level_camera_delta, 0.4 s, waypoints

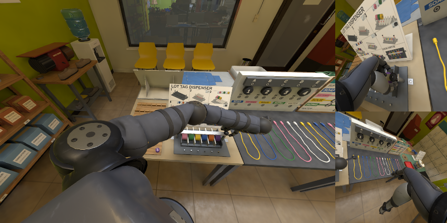R 524 177 71, 0 100 0, 72 0 69, 96, tips 15 -12 123, 21 106 124, 4 106 125, -13 107 122, -28 104 102. L 368 581 394, 0 100 0, 45 0 -89, 18, tips 14 -24 124, 15 -70 125, 6 -44 74, -10 -40 66, -21 -39 59. Base. Head 46 45. Camera 681, 0 71 70, 100 0 0

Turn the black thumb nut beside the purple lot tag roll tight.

R498499501500500500500 L499500501500500500501t501500500i500500500m500500500r500500499l500500500 B500500500 E499500
